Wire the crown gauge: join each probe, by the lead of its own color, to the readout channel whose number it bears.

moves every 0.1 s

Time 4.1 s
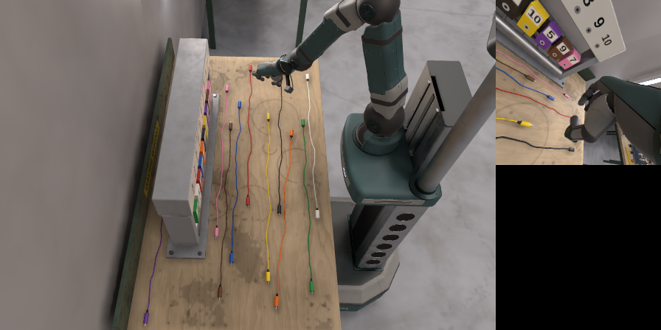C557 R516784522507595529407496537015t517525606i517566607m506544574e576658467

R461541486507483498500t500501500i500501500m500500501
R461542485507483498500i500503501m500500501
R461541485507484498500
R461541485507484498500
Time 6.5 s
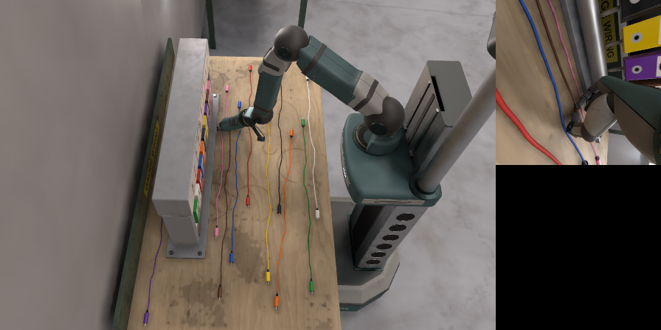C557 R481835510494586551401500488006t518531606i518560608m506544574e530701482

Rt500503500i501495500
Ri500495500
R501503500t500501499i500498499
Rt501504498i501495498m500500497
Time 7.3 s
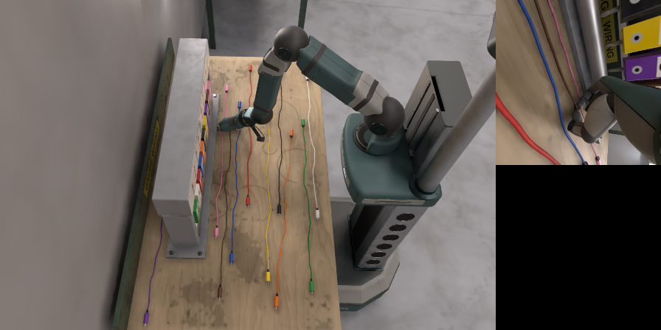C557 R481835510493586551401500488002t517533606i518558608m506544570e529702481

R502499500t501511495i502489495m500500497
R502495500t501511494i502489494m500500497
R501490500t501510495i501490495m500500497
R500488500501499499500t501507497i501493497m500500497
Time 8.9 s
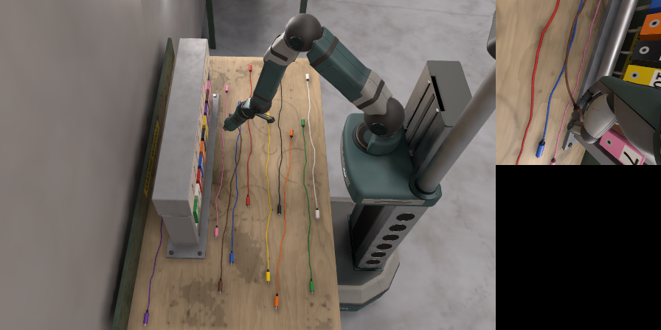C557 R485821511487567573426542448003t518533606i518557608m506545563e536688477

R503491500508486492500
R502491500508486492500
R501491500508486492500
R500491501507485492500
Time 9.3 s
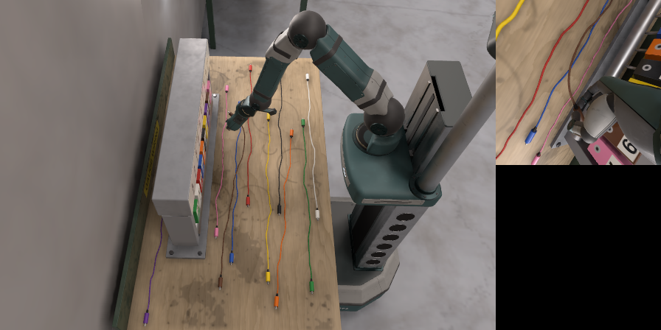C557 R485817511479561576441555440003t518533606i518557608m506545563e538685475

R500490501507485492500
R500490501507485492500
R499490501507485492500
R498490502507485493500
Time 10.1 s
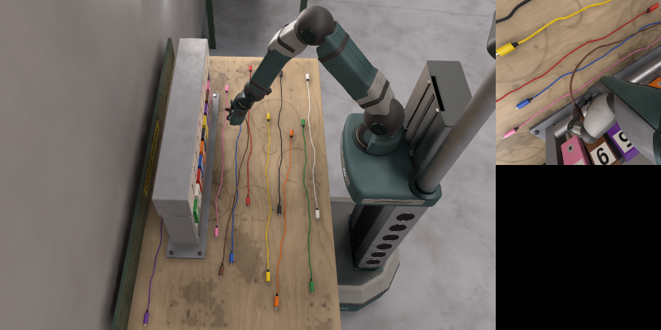C557 R482809512458553573485576437003t518533606i518557608m506545563e542679473

R493495503505488495500
R491497503503491496500
R490499502502495498500
R489500501
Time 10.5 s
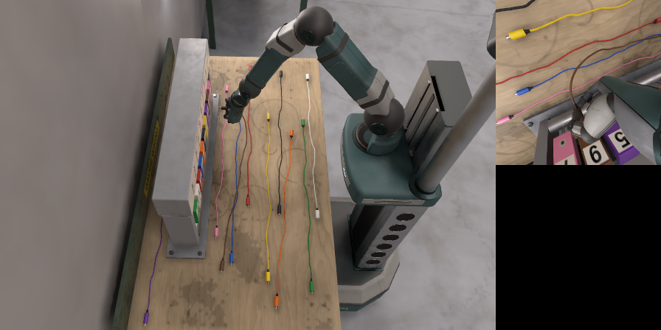C557 R478807513450552570498580440003t518533606i518557608m506545563e542680473

R493500500
R497500500500500500500
hold
hold
R495500501496502494500
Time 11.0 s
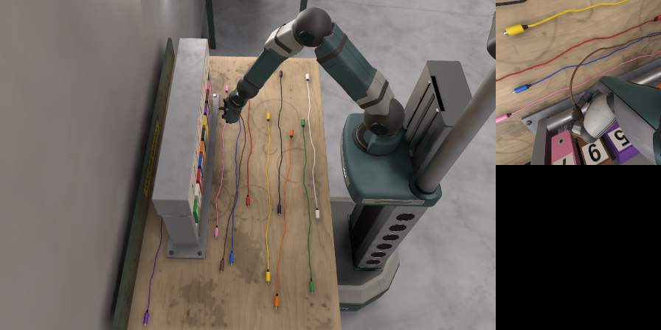C557 R476807513450552570498580439003t518533606i518557608m506545563e541680473

R490499501492504488500
R487499501494503490500t499506497
R488499501
R491499501t499505497
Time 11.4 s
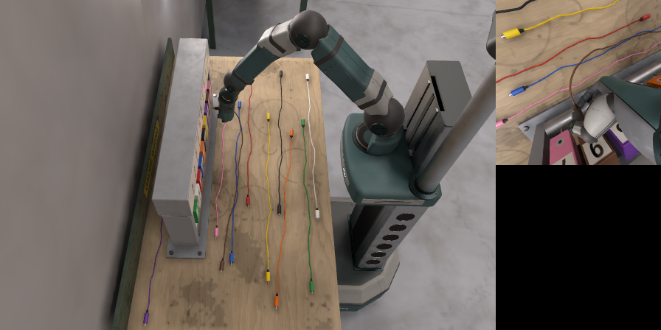C557 R472808513460563567505574433003t518534606i518557608m506545563e539683473

R494500500
R495500500500499500500
R496500500
R497500500
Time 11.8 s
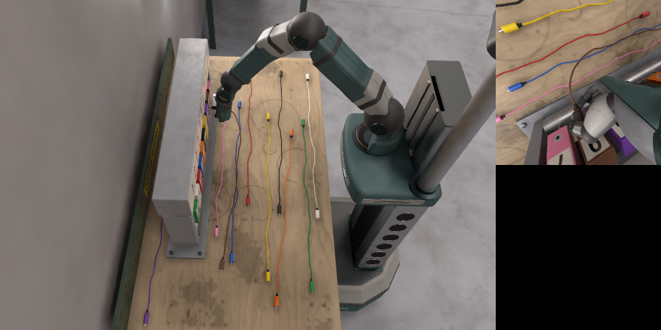C557 R470807513459563566506574433003t517534606i518557608m506545563e538684473

R496500500
Rt500506497
Rt500507496i502492496
Rt500508496i502491496
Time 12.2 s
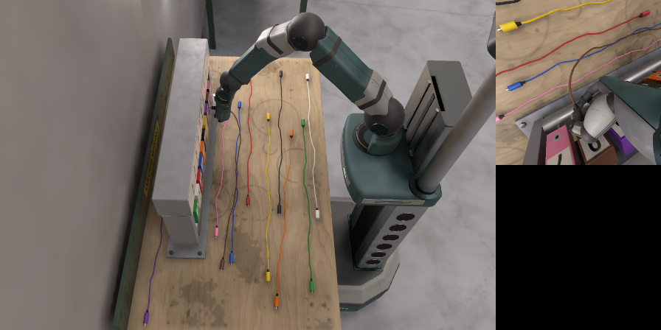C557 R469808513459563566506574433003t518533606i519557608m506545563e537685473

Rt500510495i502490495
Ri501490494
Rt500514492i502487492
R496499501500499500500t501521487i504481487
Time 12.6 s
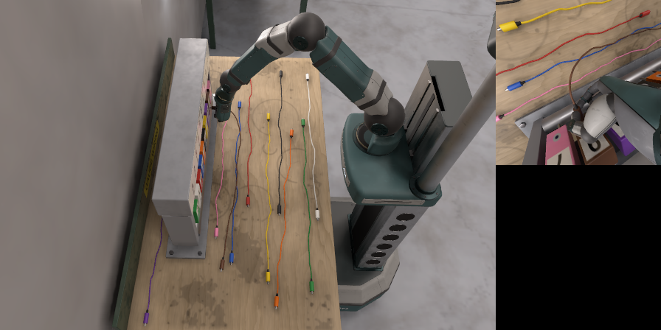C557 R469808513459563566506574433003t518533607i518557608m506545563e537685473

R494497502500499499500t502522486i505480486
R492497503t502523486i505479486
R491497503500499500500
R491497502i505479485
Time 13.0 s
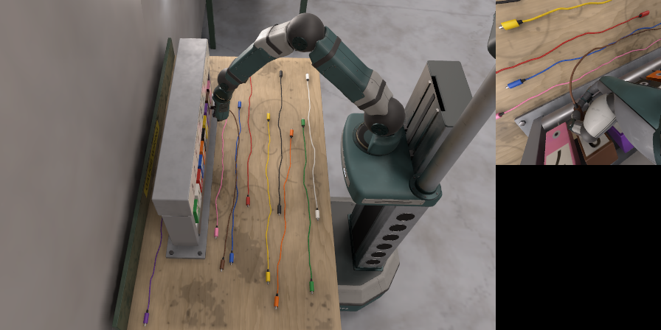C557 R468807514459563566508574433001t519535606i518558608m506545563e537685473

R493497501
R493497502
R492498502
R492498501
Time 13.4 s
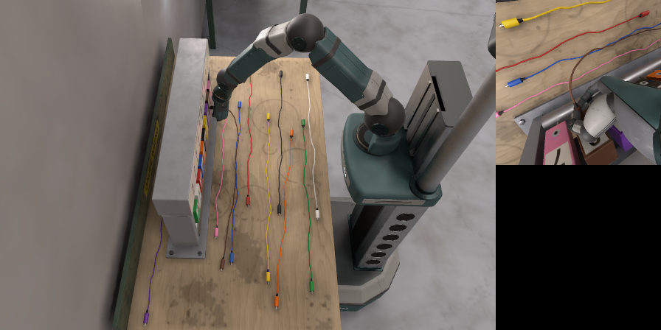C557 R467807514459563566508574433001t519535606i518558609m506545563e536686474

hold
R491497501
hold
R492496502
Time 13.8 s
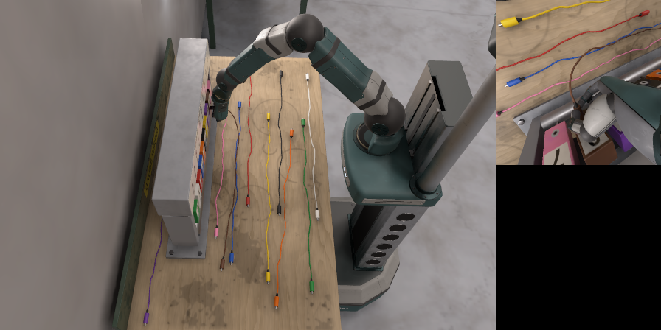C557 R467807514459564565508574433001t520536606i518558608m506545563e536686473

R492496502
hold
hold
R497498501
R502499500500500500500
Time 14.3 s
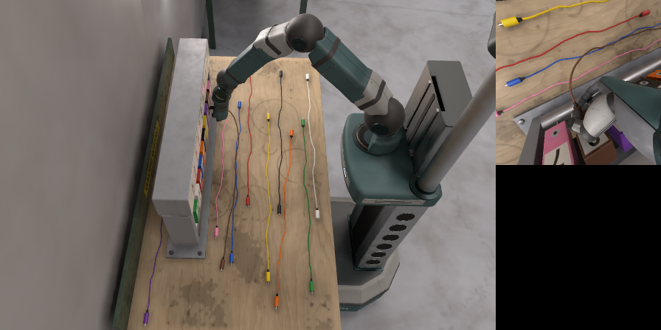C557 R467807514459563566508574434001t520536606i518558609m506545563e536686473

R503500500
hold
Rt502519487i505480486
hold
Rt502516490i504483489
R500500500t500506497i501494497
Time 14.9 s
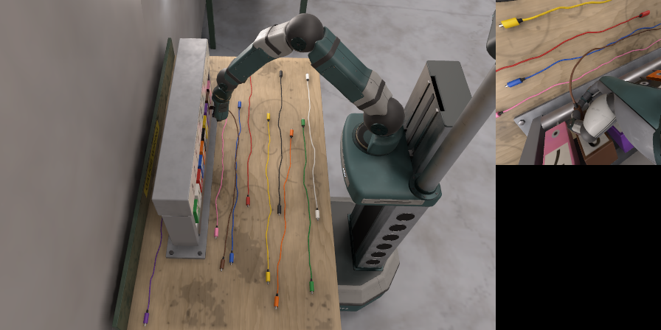C557 R468807514459563566508574433001t519535606i518558609m506545563e537685473

Rt500499500i500501500
Rt500497500i500503500
R500500500t500495502i499505500
Rt499491500i499509499m500499505
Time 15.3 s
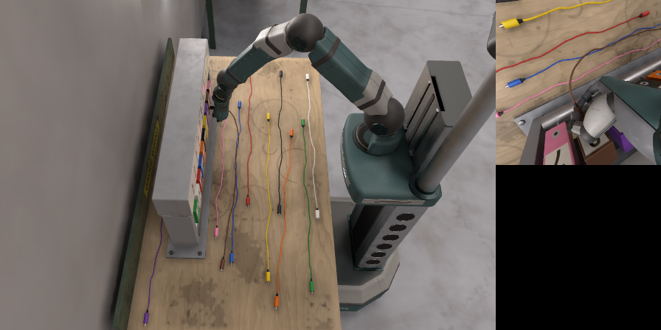C557 R468807514459563566508574433006t519532607i518561609m506545563e537685473

R501499499t498493500i499507499m500498507
R502497497t499498499i500503499m500498507
R504494494500499500500m500500506
R507490490m500501504
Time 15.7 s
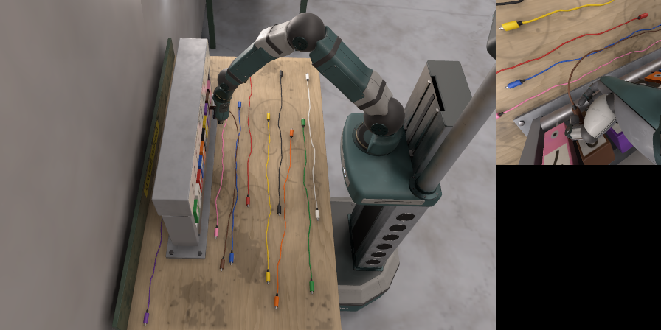C557 R469806512459563565509574433013t518527607i517567608m506543571e538684473

R511486488500500501500m500501503
R516482489500505504500
R521479492499511508500
R525480495499514509500
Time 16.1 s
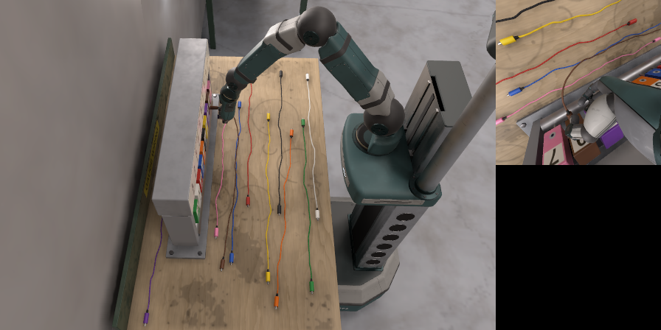C557 R475799508460561568499574433013t518527606i517567608m506544574e544676469

R527484498498514508500
R529490498498513508500
R529494497498513509500
R526496496498511508500
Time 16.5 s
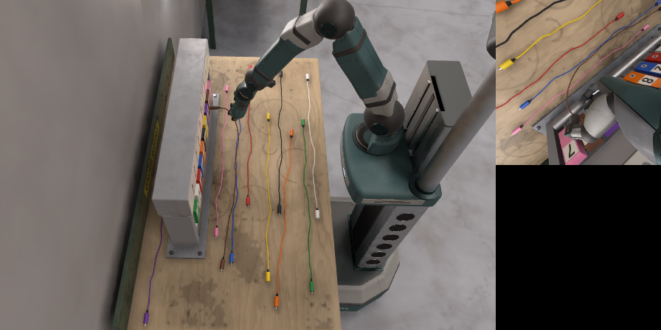C557 R487794507466558574476571433013t518527606i517567608m506544574e553668466

R521498497498508506500
R512500498499505503500
R504500500
hold
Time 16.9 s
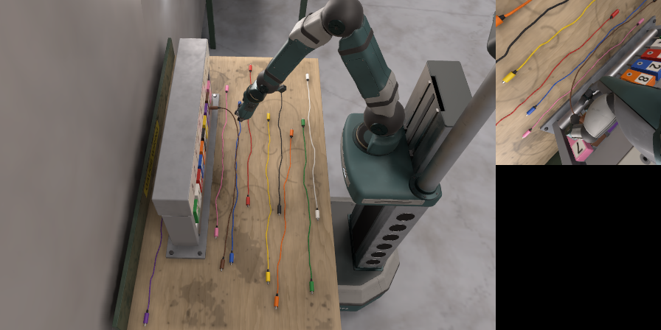C557 R493793506469558576467568435013t518527606i517567608m506544574e557666466

hold
hold
B500500504
B500500510
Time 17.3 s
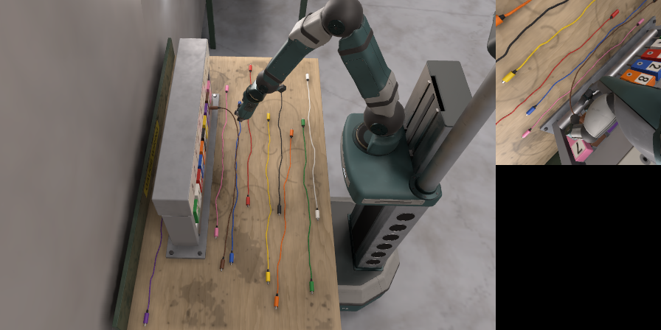C557 R493793506469558576467568434013t518527606i517567608m506544574e557666466

B500500518
B500500525
R500500499 B500500532
B500500539
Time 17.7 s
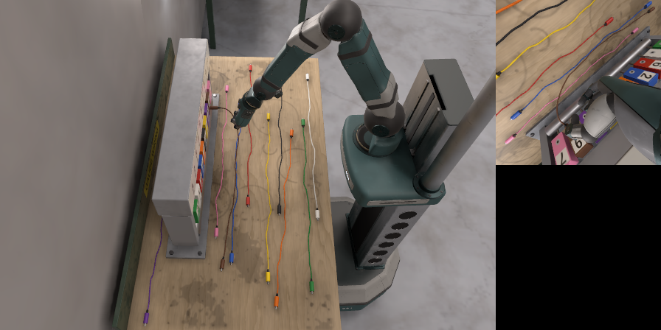C557 R489793497464558573472568432013t518527606i517567608m506544574e555666462

B500500545
B500500552
B500500557
R500499499 B500500563
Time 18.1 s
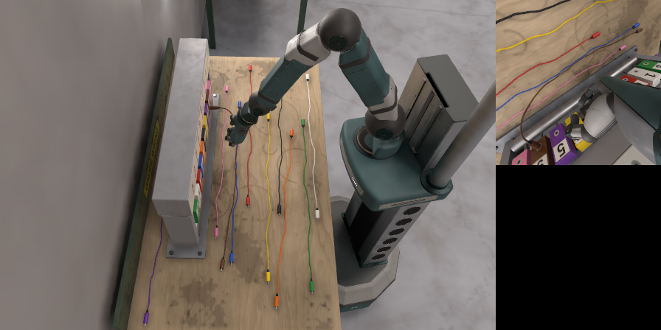C557 R482793475452558566484568429013t518527606i517567608m506544574e554666453

B500500567
B500500571
B500500575
B500500579
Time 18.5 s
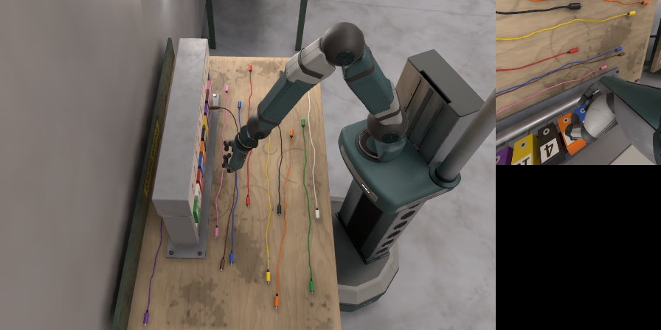C557 R479793446439558554500568427013t518527606i517567608m506544574e554666440

B500500582
R500500499 B500500584
B500500585
B500500586
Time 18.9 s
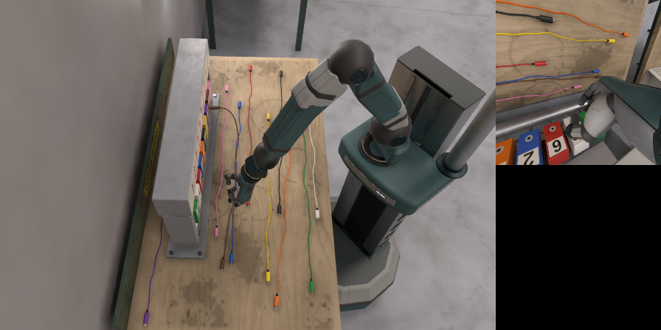C557 R483793413427558537518568429013t518527606i517567608m506544574e557666426

B500500587
R500500500 B500500586
B500500585
B500500584
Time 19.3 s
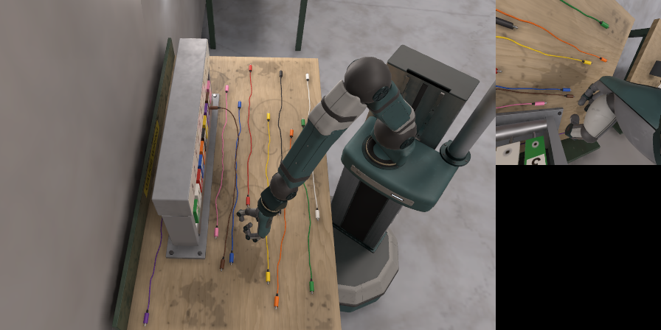C557 R495793381420558518535568436013t518527606i517567608m506544574e564666412

B500500582
B500500579
B500500574
B500500570
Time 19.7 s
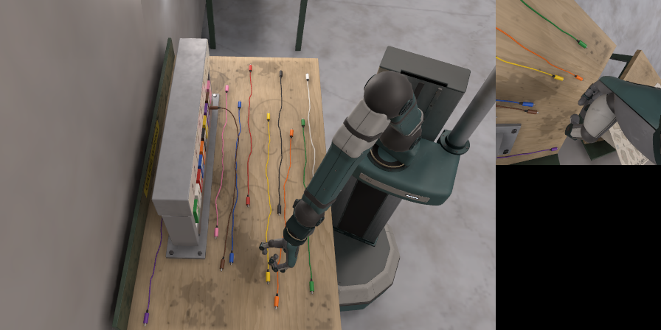C557 R513793356418558499549568445013t518527606i517567608m506544574e573666402

R500500500 B500500566
B500500562
B500500556
R500500500 B500500550
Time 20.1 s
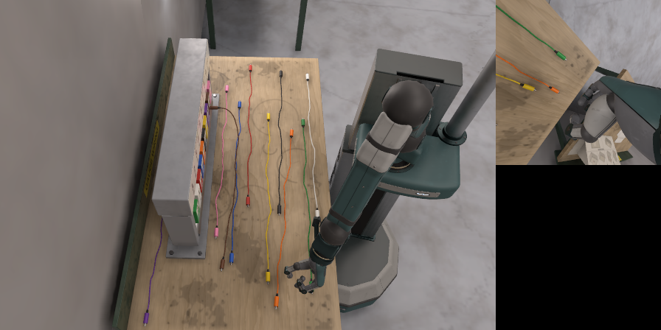C557 R531793340420558485558568455013t518527606i517567608m506544574e582666395

B500500543
B500500536
R500500500 B500500530
B500500523
